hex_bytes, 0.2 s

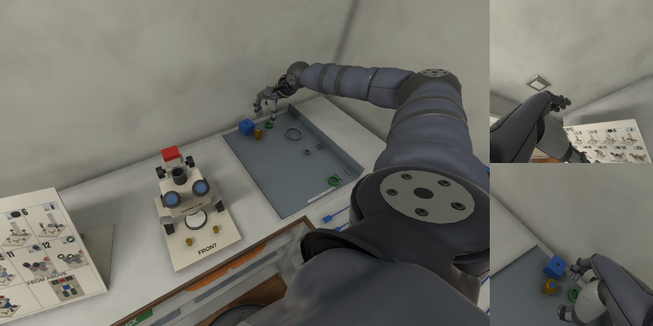R 77 523 659, 0 100 -3, -63 3 78, 50, tips 15 14 124, 24 79 125, 7 79 125, -10 40 66, -21 39 60. L -475 203 176, 0 100 0, 65 0 -76, 96, tips 15 12 123, 21 -106 124, 4 -106 125, -13 -107 122, -28 -104 102. Base. Head -40 50. Camera 646, 0 77 64, 100 0 0

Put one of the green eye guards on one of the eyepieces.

69B8EB9337C27E697779E800800800800800800800800800800800800800800800800800800800800800000800800800800800800800800800800800800800800800800800800800800
